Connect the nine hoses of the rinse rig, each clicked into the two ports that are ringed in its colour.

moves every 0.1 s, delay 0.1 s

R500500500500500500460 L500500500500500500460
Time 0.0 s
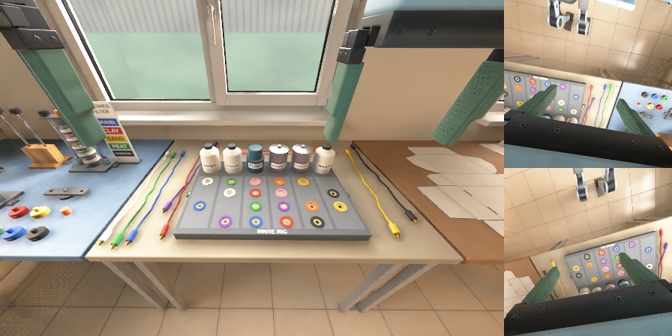C538 R538524289500600499400500505110e604498261 L450521284501600500400501505110e385503261 E503537

R501500500500500500460 L499500504500500500460
R501500501500500500460 L498500511500500500460
R502501503500500500470 L498501521500500500466e504501505
R503503504 L497503531e507500507
R504506504 L497506541e509502511
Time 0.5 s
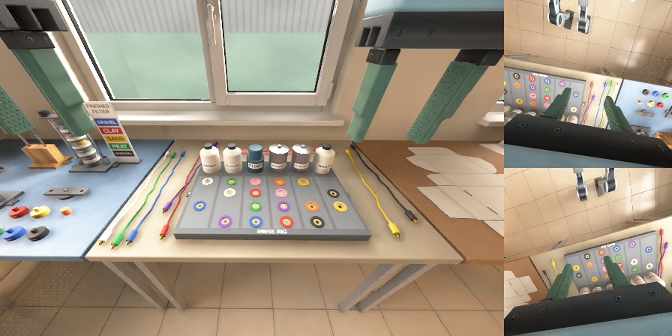C537 R539524290500600499400500505056e605498261 L449521291501600500400501505056e386503263 E503537

R503509504 L497509549e513505516
R502511504 L497512553e516506519
R500513504 L498514554e519506520
R499514504 L500515553e522506521
R498516503 L502517553501500501500e525507521
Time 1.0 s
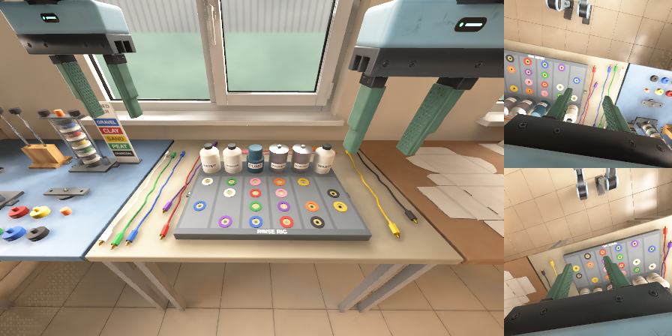C538 R540529292500600499400500505056e606501261 L448527318501600499400501505056e394506271 E503537

R496517503501502500500 L504518552e528507521
R495519504502505500500 L505519551502498500500e529507520
R495518503503510500500 L505518545504497500500
R495515502504515499500 L505516535506496500500
R495512501505518499500 L505513527507495500500
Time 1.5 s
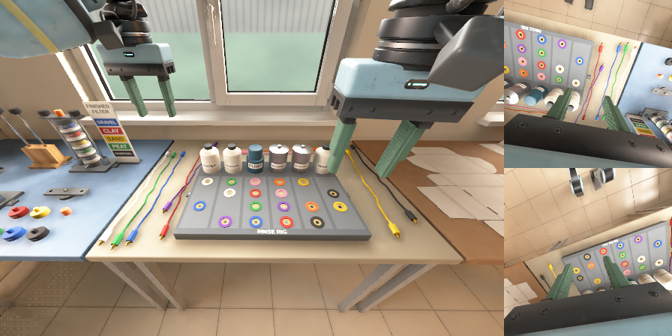C538 R538539294500600503401500516056e607504263 L450537344500600502400500502056e408510282 E503537

R495510501506519499500 L504511523506495500500
R496510501506518498500 L504510521506495500500
R497510502505518498500e495502505 L504510520506495501500
R496510502505518498500e493502506 L504511519506495501500
R496511502505518497500 L504512520506495500500
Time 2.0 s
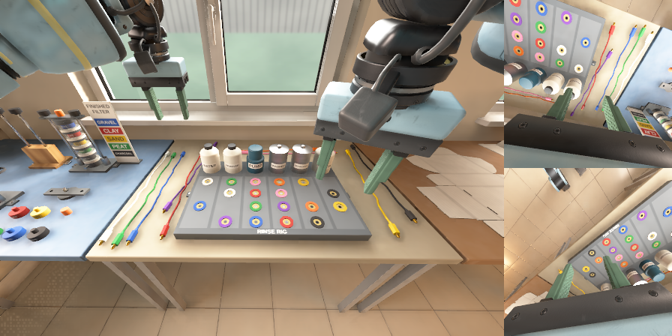C537 R536545295506599512413500549056e605503264 L453543356499599513400500493056e414513286 E503537

R496511501505519496500 L504512519506496500500
R495511501504519496500 L504512518505496501500
R495512502504518496500 L505512517505495501500
R496512502504518496500 L505512517506495501500
R496512502504518496500 L504513517506495501500
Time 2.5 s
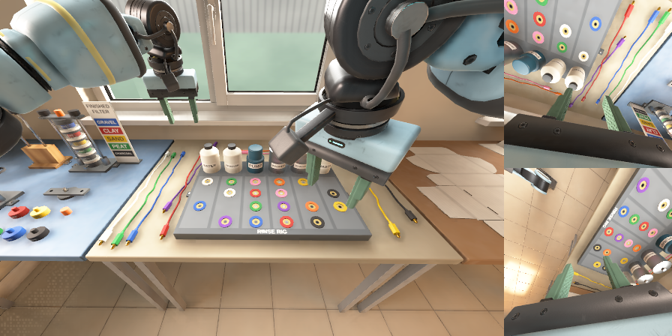C538 R533551296519597515435501576056e599501266 L455549365497597523401500484056e419516288 E503537

R495513502503518496500e482494504 L504513516505495501500
R495513502503519495500 L504513516505495501500
R495513502503519495500 L505514515506495502500
R495514501502518495500 L504515514506495502500
R496514501501518495500 L504514513505496501500
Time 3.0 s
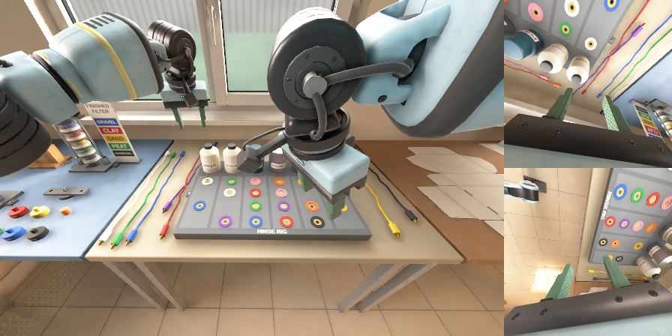C537 R531558297533594512465500594056e589498269 L458557374491594532403500474056e423519291 E503537

R496514502501518495500 L504515513505496501500
R496515502501518494500 L504516512505495502500
R496516502501518494500 L504515511506495502500
R497515501501518495500e480504507 L504515510506495502500
R497514501500517495500e482504506 L503515508505495502500
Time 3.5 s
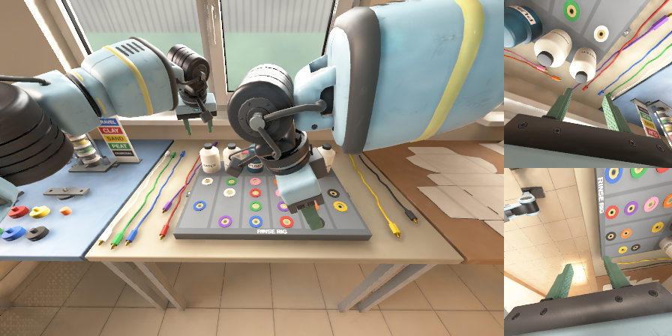C538 R528566297545589500499500600056e577500274 L460565380486591540406500466056e427523293 E503537

R497513501499515495500 L503514507504496502500
R498512501499513496500 L502512506503497501500
R499509501500510497500 L501509504503498501500
R499506500500507498500 L501506503502498501500
R499504500500504499500 L501504502
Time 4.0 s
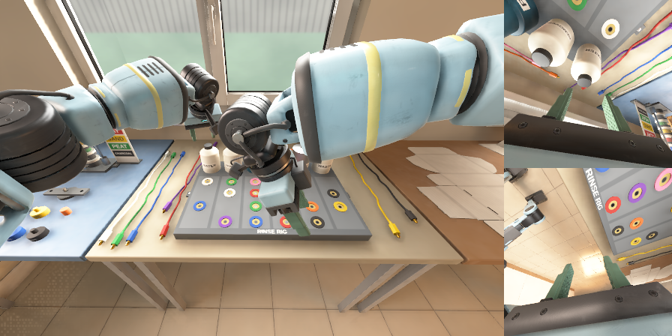C538 R527573298550586488524500597056e570504277 L461572383480587544408500460056e430527294 E503537

R500503500500503499500 L501502501501499500500
R500501500500501500500
L499500500
hold
hold
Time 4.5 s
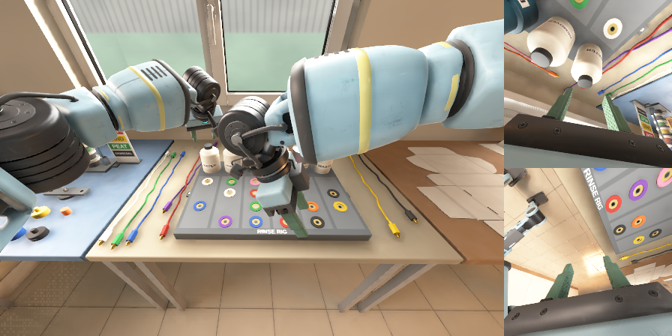C537 R527574298550585486527500596056e569504278 L461573384480587545409500459056e430528294 E503537

B502500497
B507502488
B515504477
B522505465
B529506455
B535507445
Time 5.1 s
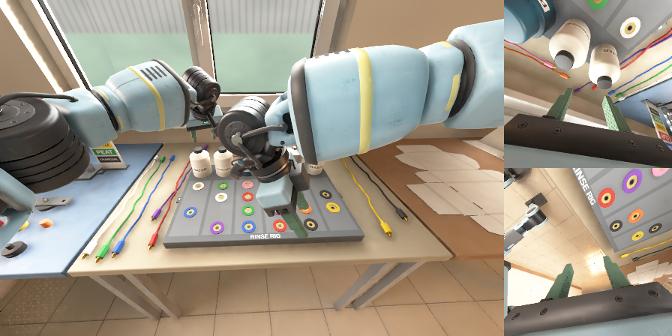C537 R527574298550585486527500596056e569504278 L461572384480587545409501459056e430528294 E503537

B540508437
B544508431
B547508427
B549509424
B549509422
